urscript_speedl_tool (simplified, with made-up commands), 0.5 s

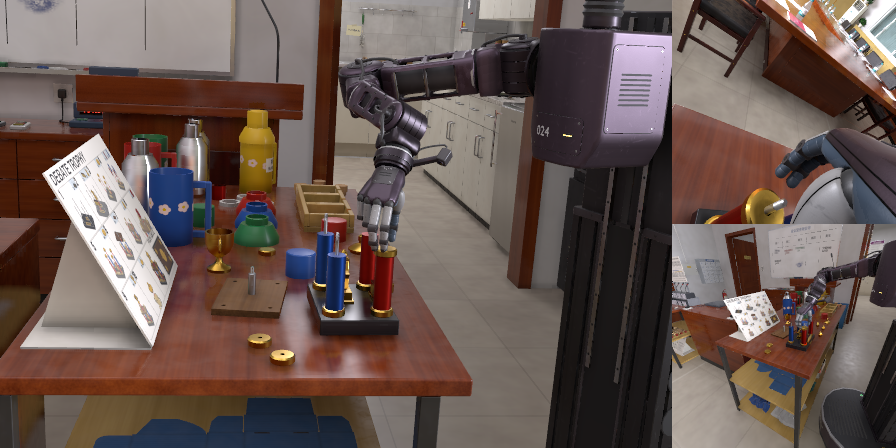R 97 329 1270, 0 100 1, -37 1 -93, 49, tips 13 8 104, 20 70 105, 5 71 105, -8 34 55, -18 33 50. Base. Camera 1245, 1 23 97, 100 -5 0

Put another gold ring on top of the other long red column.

speedl(in_tool([-0.115, -0.062, -0.094, -0.01, 0.00, 0.13]), a=5)
rq_move(98)
set_thumb([0.000, 0.000, 0.000])
set_index([0.000, 0.000, 0.000])
set_middle([0.000, 0.000, 0.000])
set_ring([0.000, 0.000, 0.000])
set_little([0.000, 0.000, 0.000])
set_base([0.000, 0.000, 0.000])
